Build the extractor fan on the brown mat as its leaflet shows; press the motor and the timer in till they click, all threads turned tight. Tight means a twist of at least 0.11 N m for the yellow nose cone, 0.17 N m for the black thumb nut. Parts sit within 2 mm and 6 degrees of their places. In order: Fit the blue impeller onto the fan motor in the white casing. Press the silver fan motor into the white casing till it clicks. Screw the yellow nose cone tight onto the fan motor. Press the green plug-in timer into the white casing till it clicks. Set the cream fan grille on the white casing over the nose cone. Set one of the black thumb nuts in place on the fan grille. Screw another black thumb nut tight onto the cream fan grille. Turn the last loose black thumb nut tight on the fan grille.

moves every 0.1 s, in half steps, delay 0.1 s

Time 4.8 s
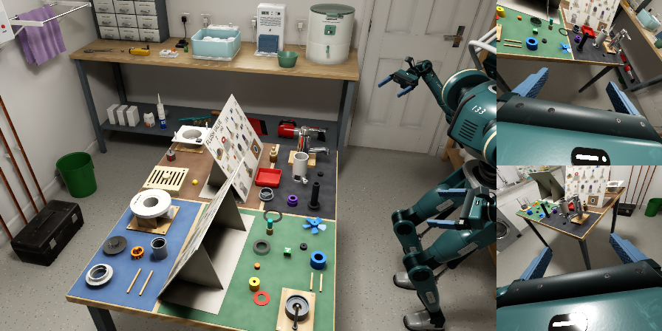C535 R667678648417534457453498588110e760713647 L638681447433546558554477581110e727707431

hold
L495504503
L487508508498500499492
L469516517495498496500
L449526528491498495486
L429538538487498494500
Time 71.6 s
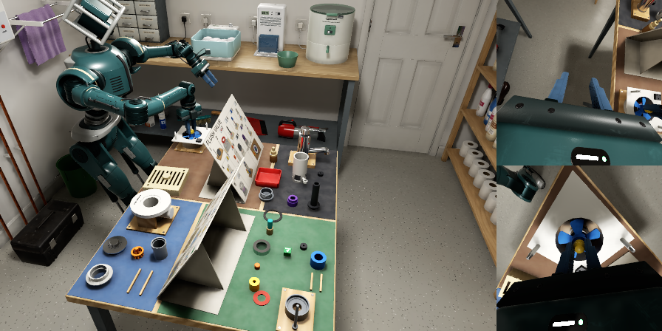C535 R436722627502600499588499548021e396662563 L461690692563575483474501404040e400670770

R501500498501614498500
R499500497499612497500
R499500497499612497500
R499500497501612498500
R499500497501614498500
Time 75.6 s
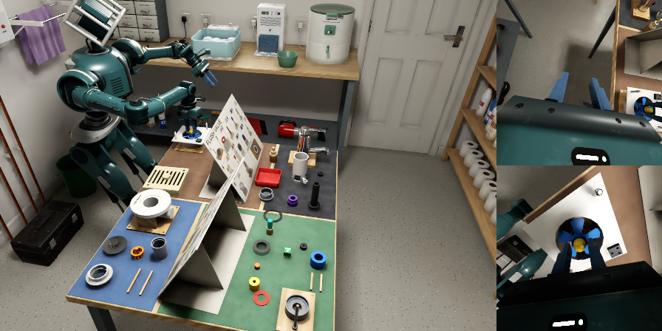C535 R436721627500600499596499470031e396663564 L461690693563575483474501404040e401671770

R500500500499384502500
R500500500499384502500
R500500500501384503500
R500500500501384503500
R500500500500384500500
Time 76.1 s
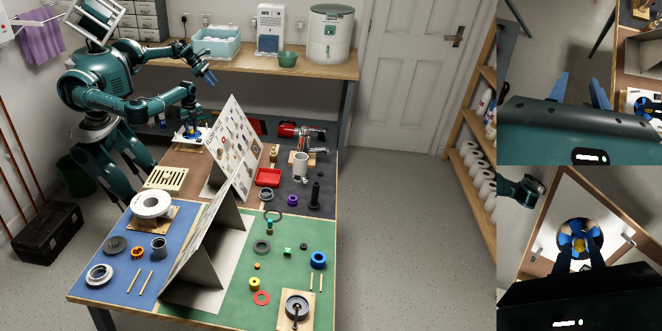C535 R436721626500600499569501573031e396662564 L461690692563575483473501404040e401671770

R500500500500384500500
R500500500499384502500e500492500
R500500500501382503500
R500500500501384503500
R500502500500402500500
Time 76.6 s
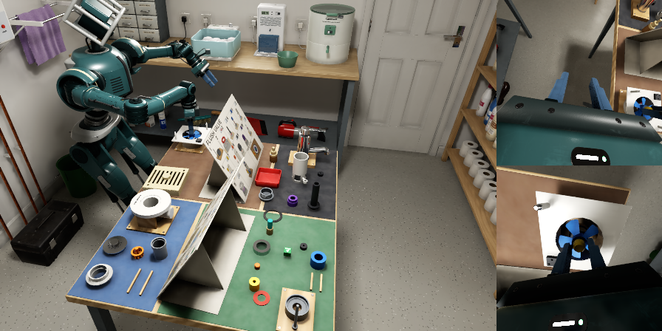C535 R436721626500600499465501594031e396661564 L461690692563575483473501404040e401670770

R502500501500422500485
R500498500500452500500
R500498500500484500500
hold
R500500500500504500500
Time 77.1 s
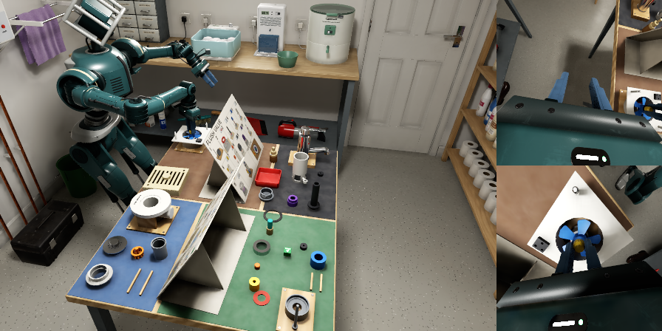C535 R436721626501600499432501574021e396661564 L461690692563575483473501404040e401670770

R500500500500538500492
R500500500500584500500
R500500500498608499500
R500500500499612497500
R500500500499612497500
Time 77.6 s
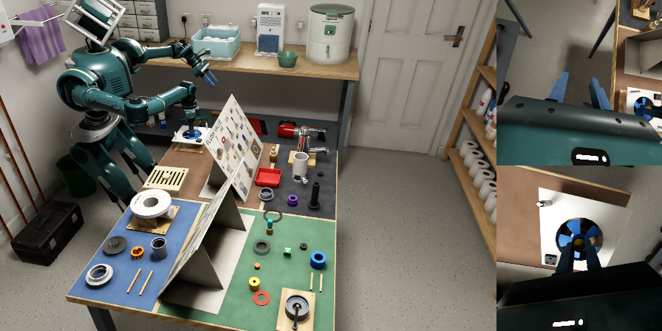C535 R436721627501600499501501600021e396662564 L461690692563575483474501404040e401670770

R500500500501612498500e499496497
R500500500498612499500
R500500500498614499500
R500500500499612497500
R500500500499612497500
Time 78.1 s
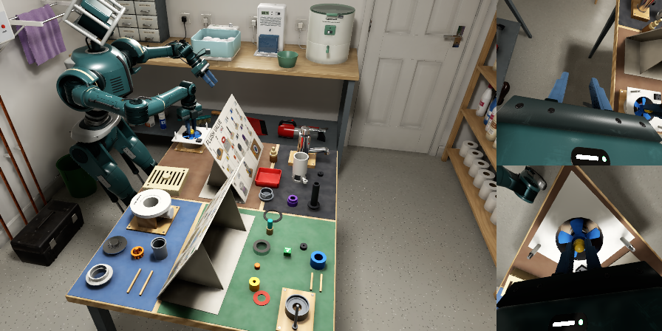C535 R436721627501600499588500547021e396662564 L461690692563575483473501404040e400670770

R498500499500614500500
R498500499500614500500
R498500499499612497500
R498500499499612497500
R498500499500612500500
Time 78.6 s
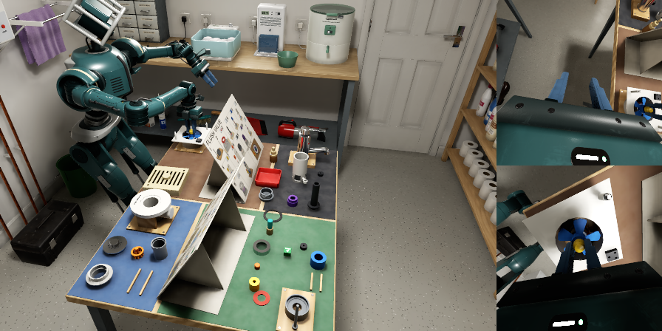C535 R436721627501600499583499444021e396663564 L461690692563575483474501404040e400670770

R498500499500612500500
R498500499498612499500
R498500499498612499500
R498500499498614499500
R498500499498614499500
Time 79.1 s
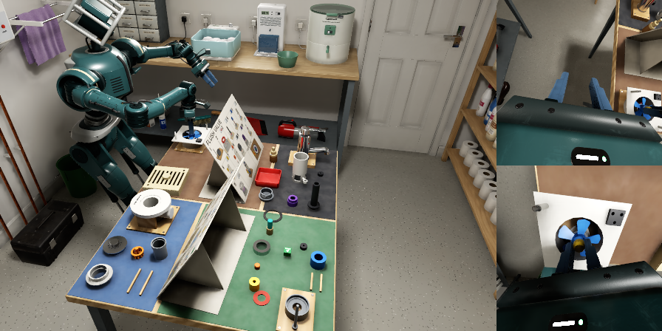C535 R436721627500600499489499401021e396665564 L461690692563575483474501404040e400670770

R498500499498612499500
R498500499498612499500
R498500499498614499500
R498500499498614499500
R498500499498612499500e501502503
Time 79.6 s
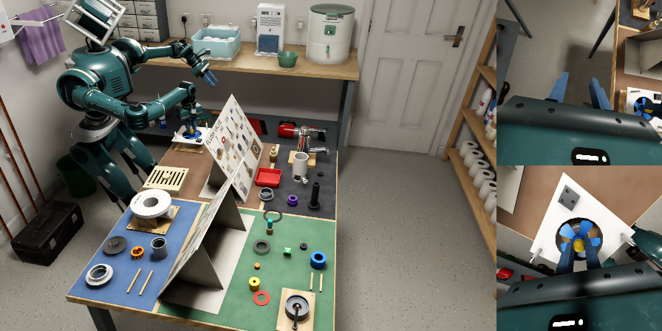C535 R436721626501600499407501463021e395668564 L461690692563575483474501404040e400670770

R500500500498610499500
R500500500500574500500
R500500500500528500500
hold
hold
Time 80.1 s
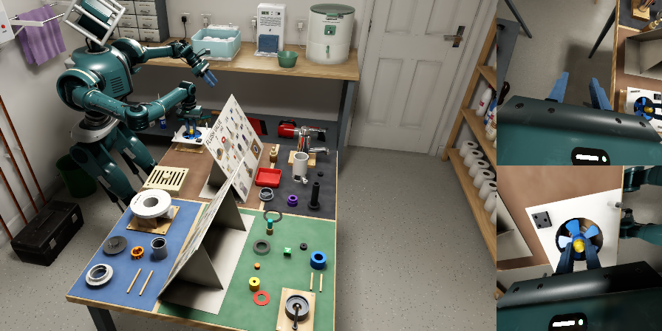C535 R436721626501600499401501517021e396668564 L461690692563575483474501404040e401670770

R500500500500500500510
R500500500500500500509
hold
hold
R500500500500482500500
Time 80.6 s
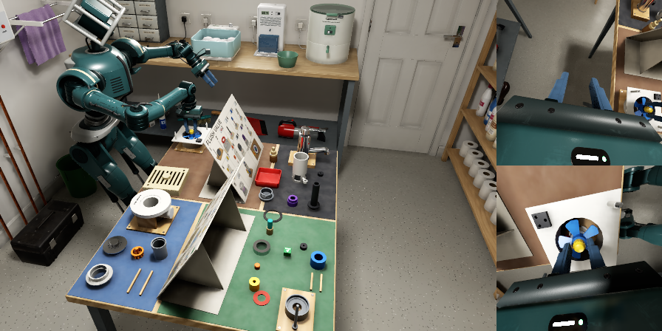C535 R436721626501600499401501517030e396668564 L461690692563575483473501404040e401670770

R500500500500436500500
R500500500499398502500
R500500500499386502500
R500500500502384501500
R500498500502384501500
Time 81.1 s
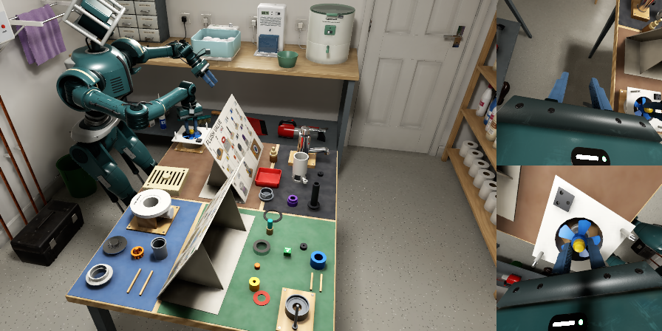C535 R436721627501600499424500435030e396667564 L461690692563575483474501404040e401670770

R500498500499382502500
R499500502499384502500
R500502500500384500500
R500500500500384500500
R500500500500382500500
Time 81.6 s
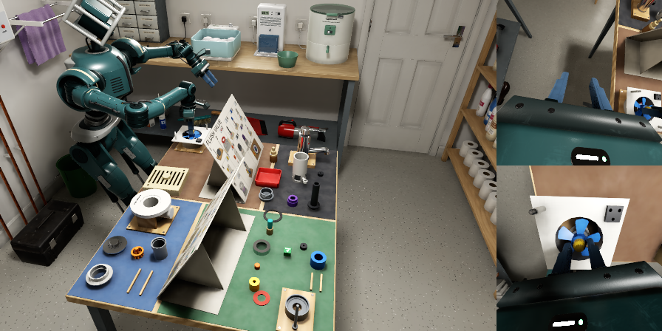C535 R436721627501600498525498403030e396665564 L461690692563575483473501404040e401670770

R500500500501382503500
R501500498501384503500
R500500500500384500500
R500500500500384500500
R500500500499384502500
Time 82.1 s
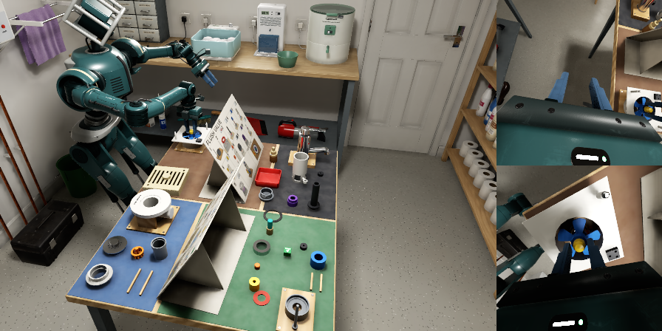C535 R436721627501600499598499481030e396663563 L461690692563575483474501404040e401670770

R500500500499382502500
R499500502501382503500
R500500500501384503500e502486501
R500500500500384500500
R500498500500384500500
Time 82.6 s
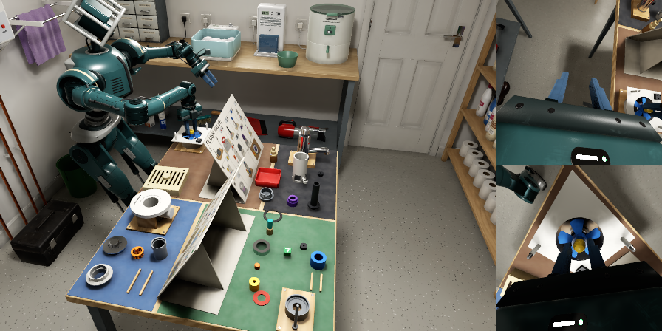C535 R436721627501600499560500580030e396661564 L461690692563575483473501404040e401671770

R500498500499384502500
R500500500499384502500
R500502500501384503500
R500500500501390503500
R500500500500412500500
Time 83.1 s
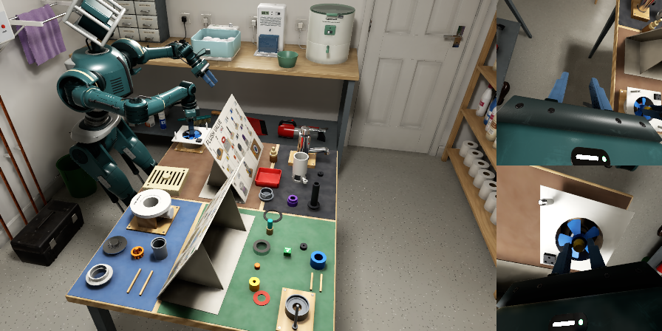C535 R436721627500600499457501590030e396661564 L461690692563575483473501404040e401671770

R500500500500436500486
R500500500500468500500
hold
hold
R500500500500518500500
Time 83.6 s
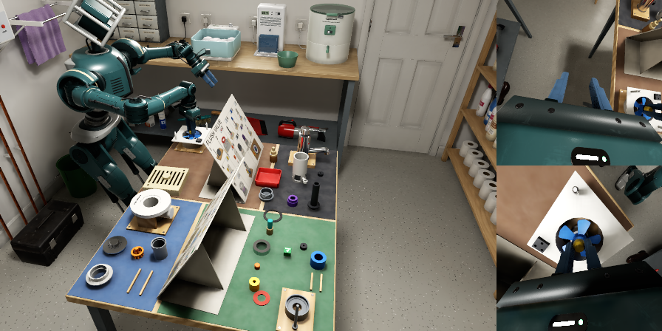C535 R436721626501600499432501574021e396661564 L461690692563575483473501404040e401671770

R500500500500562500492
R500500500500600500500
R500500500499612497500
R500500500499612497500
R500500500500612500500
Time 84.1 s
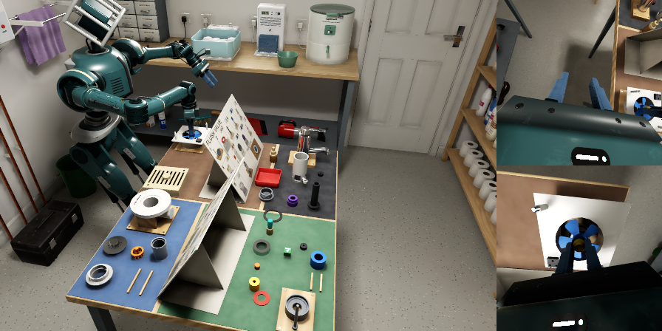C535 R436721627501600499512501599021e396661564 L461690692563575483473501404040e401671770

R500500500500612500500
R500500500499612497500
R500500500499614497500
R500500500500614500500
R500500500500612500500
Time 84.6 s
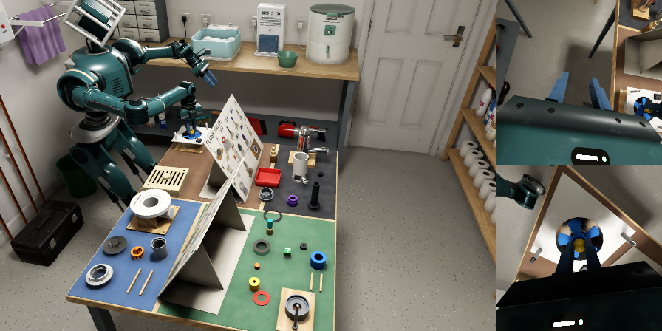C535 R436721627501600499593500536021e396663563 L461690692563575483473501404040e401671770

R500500500498612499500
R500500500499614497500
R500500500499612497500e500496500
R500500500501612498500
R500500500501612498500
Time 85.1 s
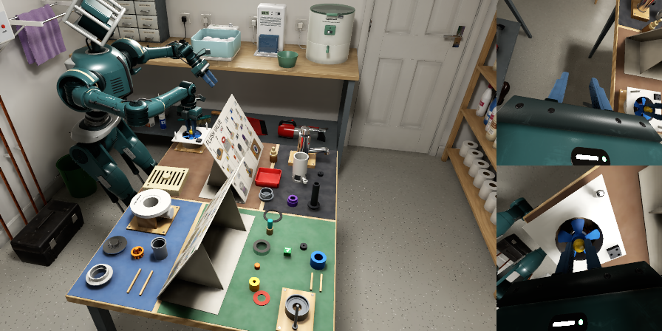C535 R436721627501600499576499435021e396663564 L461690692563575483473501404040e401670770

R500500500498612499500
R498500499498614499500
R498500499499614497500
R498500499499612497500
R498500499498612499500
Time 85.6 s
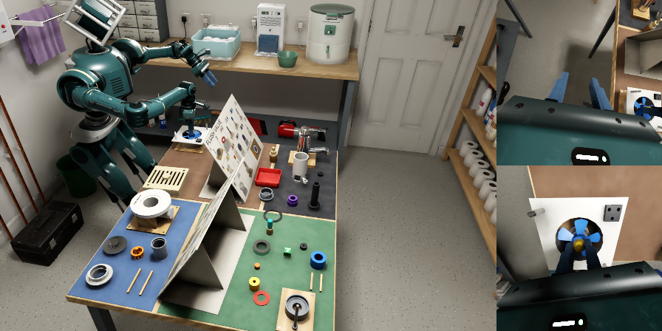C535 R436721627501600499478499402021e396665563 L461690692563575483473501404040e401671770

R498500499500612500500
R498502499500614500500
R500502500498612499500
R500502500498612499500
R500502500500612500500
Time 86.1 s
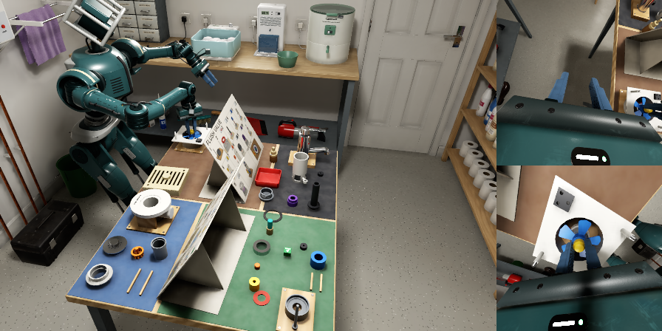C535 R436721626501600499404501473021e396667564 L461690692563575483473501404040e401671770

R500502500500596500500
R500502500500552500500
hold
hold
R500500500500500500510
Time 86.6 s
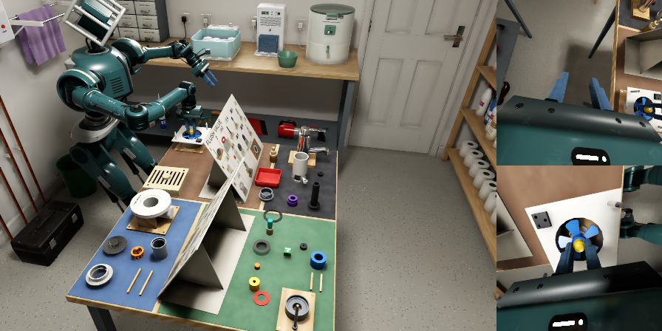C535 R436721626501600499401501517021e396668564 L461690692563575483473501404040e401671770

R500500500500500500509
hold
R500500500
R500500500500496500500
R500500500500460500500
R500500500499414502500
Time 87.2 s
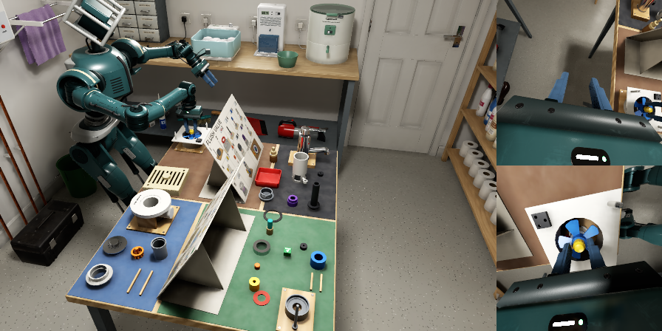C535 R436722626501600499401501511030e396668564 L461690692563575483474501404040e401671770

R500500500499390502500
R500500500500384500500
R500500500500386500500
R500500500499384502500
R500500500499384502500
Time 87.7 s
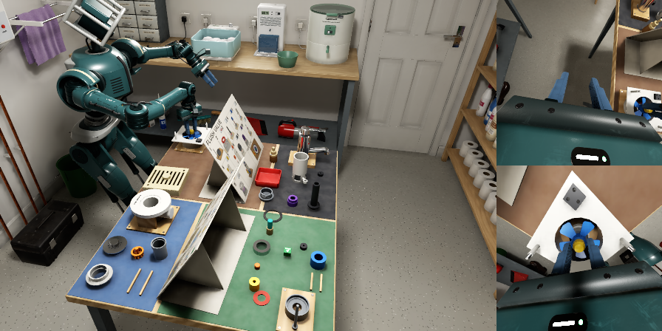C535 R436722626501600498440499420030e396666564 L461690692563575483473501404040e401671770

R500500500500384500500
R500500500500384500500
R500500500499384502500e502486501
R500498500499384502500
R500498500502386501500
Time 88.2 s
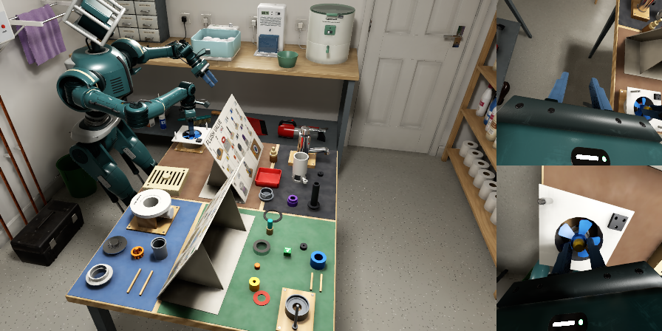C535 R436722626501600498545498411030e396663564 L461690692563575483474501404040e401671770

R500500500502384501500
R500500500499384502500
R500500500499386502500
R500500500500384500500
R500500500500400500500
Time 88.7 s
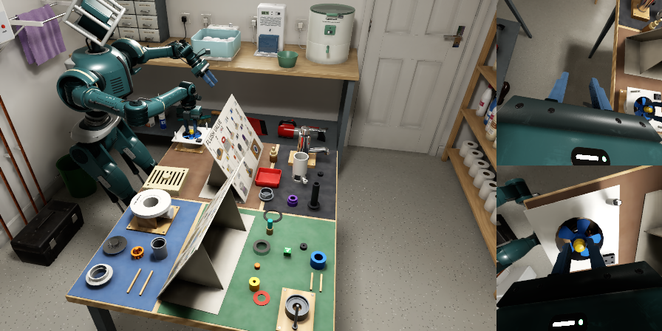C535 R436722627501600499600499500030e396663563 L461690693563575483474501404040e401671770

R500500500499422502486
R500500500499454502500
R500500500500482500500
hold
R500500500500504500490
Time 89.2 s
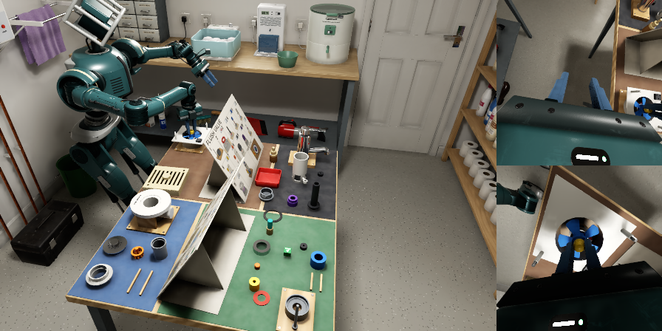C535 R436721627501600499588499548021e396662563 L461690692563575483473501404040e401671770

R500500500500536500490
R500500500501578498490
R500500500501598498500
R500500500501602498500
R500500500501604498500
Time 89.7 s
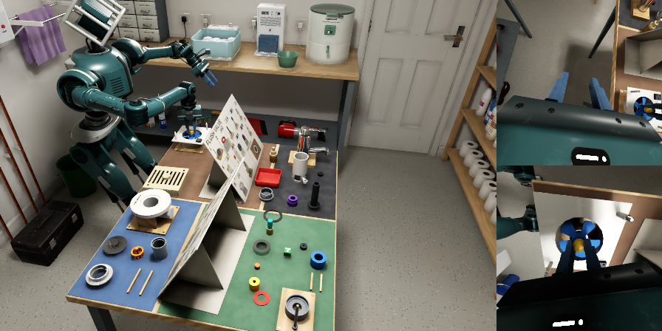C535 R436721627501600499600499492020e396663563 L461690692563575483473501404040e401671770

R500500500501602498500
R500500500499602497500e500498500
R500502500499604497500
R500502500499602497500
R500502500501602498500
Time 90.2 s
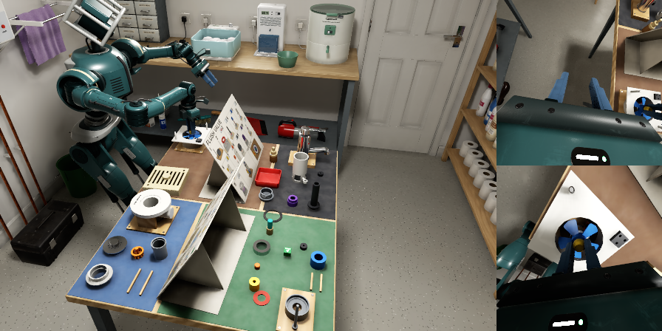C535 R436722627501600499548499412020e396664564 L461690692563575483473501404040e401670770

R500502500500592500500
R500500500498574499500
R500500500498546499500
R500500500500518500500
hold
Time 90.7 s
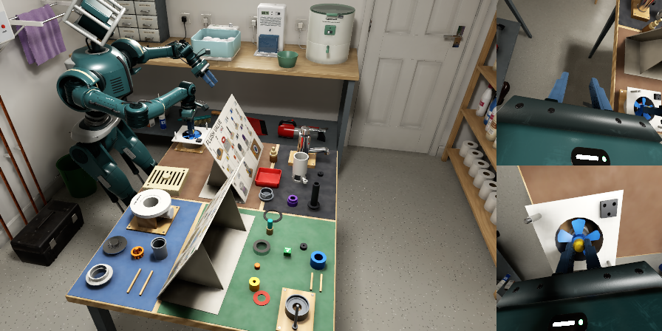C535 R436722627501600499484499401020e396665564 L461690692563575483473501404040e401670770

hold
R500500500498520499500
R500500500498540499500
R500500500500546500500
R500500500500544500500
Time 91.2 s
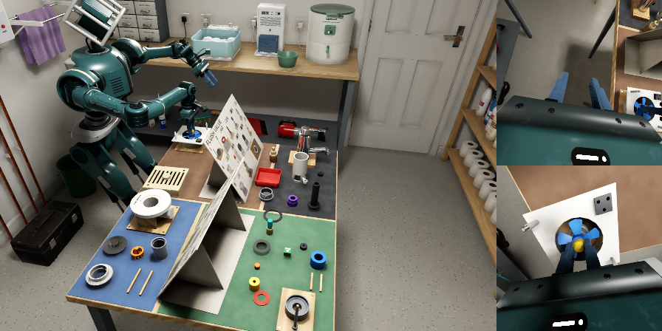C535 R436722627501600499464499407020e396666564 L461690692563575483474501404040e401670770

R500500500498528499500
hold
hold
R500500500500518500500
R500500500500532500500
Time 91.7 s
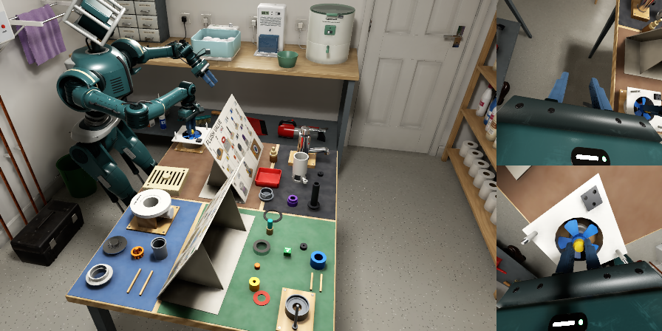C535 R436722627501600499448499415020e396666564 L461690692563575483474501404040e401670770

R500500500500524500500
hold
hold
R500500500500500500514
hold
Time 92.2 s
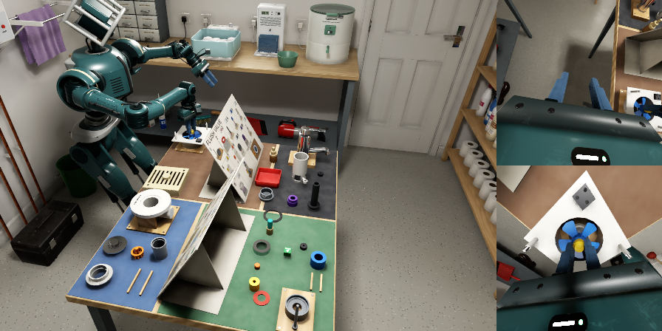C535 R436722627501600499437500423020e396666564 L461690692563575483473501404040e401670770

hold
hold
hold
hold
R500494500
R498484499
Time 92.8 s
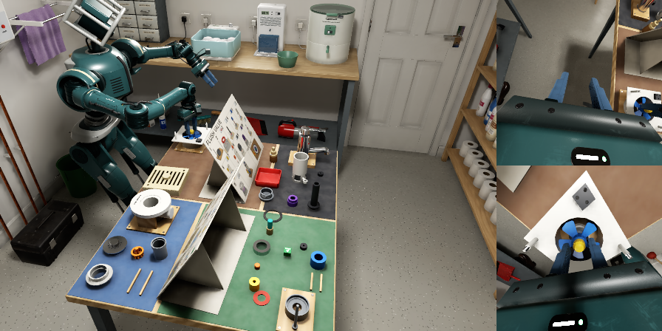C535 R436721627501600499436500423034e396666564 L461690692563575483473501404040e401670770

R500470494500498494500
R502458486501496484500
R506448475502492473500
R507442466501490463500
R509436459503488453500
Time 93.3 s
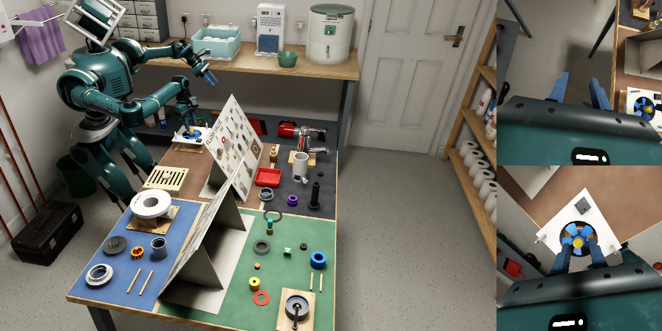C535 R437709621521598501442513419034e391660555 L461690692563575483473501404040e401670770

R509436452502484448500
R509432446496484453500e437474434
R506426443492484460500e438468445
R501422437486484470500
R499418430481484481500
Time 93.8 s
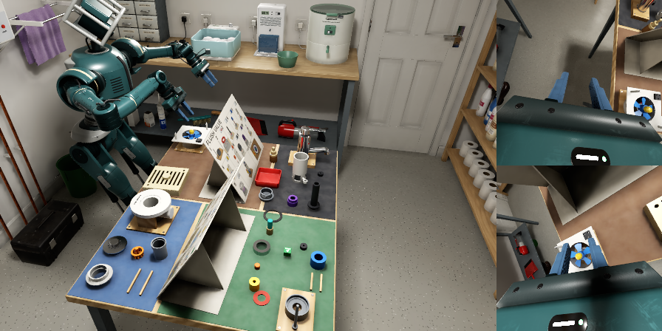C535 R439689606558581503465528411034e374653538 L461690692563575483473501404040e401670770

R499414424478486491500
R495412423476486497500
R493410422475484498500
R495412423475484498500
R497420432480486498500
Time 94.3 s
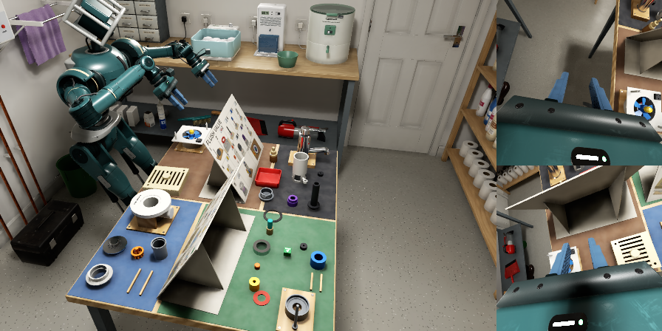C535 R438664585563578494480509402034e361645531 L461690692563575483473501404040e401670770

R497434444484488497500
R498454461489492496500
R499472477492494498500
R499488489
R501496496
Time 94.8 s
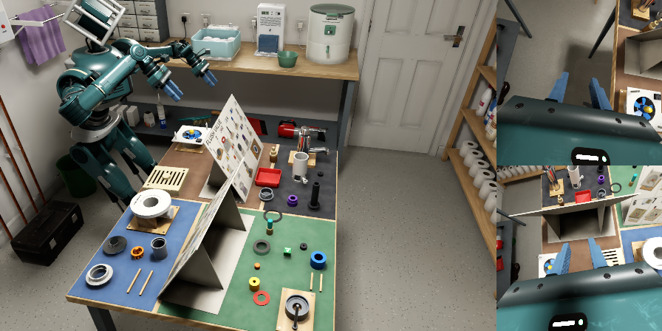C535 R437652575565576492488500401034e356642529 L461690692563575483474501404040e401670770

hold
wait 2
B500499500
B500498500
B500496500
B500494500
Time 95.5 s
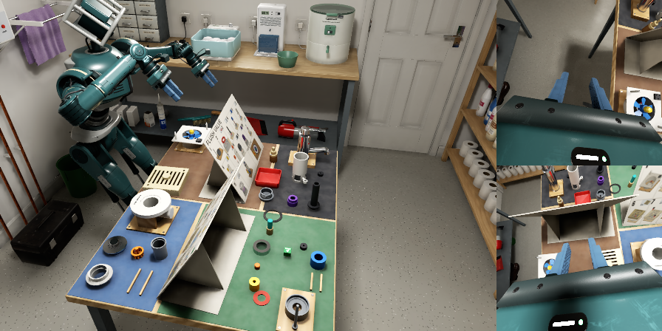C535 R437652575565575491487500401034e356642528 L461690692563575483473501404040e400670769

B500493500
B500492500
B500490499
B500488499
B500487500
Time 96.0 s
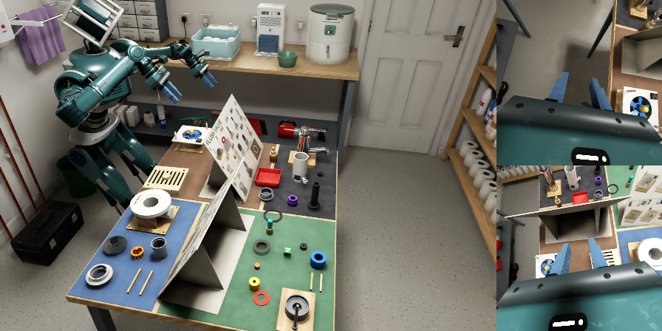C535 R436652570565575491487500401034e355642523 L460690687563575483473501404040e400670764

B500485500
B500484500
B500482499
B499481499
B499479500
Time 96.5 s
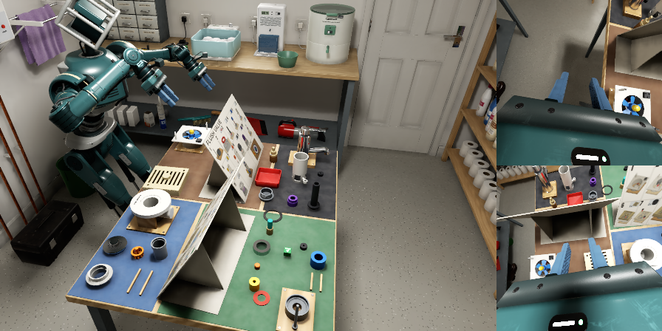C535 R434652561565575491487500401034e352642514 L458690678563575483473501404040e398670755

B500478500
B500477499
B500476499
B500474499
B500473499
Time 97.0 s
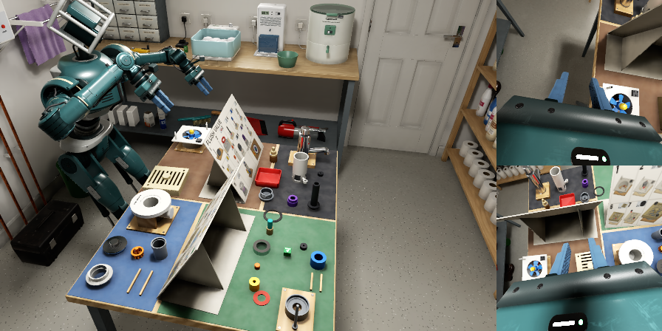C535 R431652548565575491487500401034e349642501 L455690665563575483473501404040e395670742

B500472499
B500471500
B499470500
B499469499
B500468499
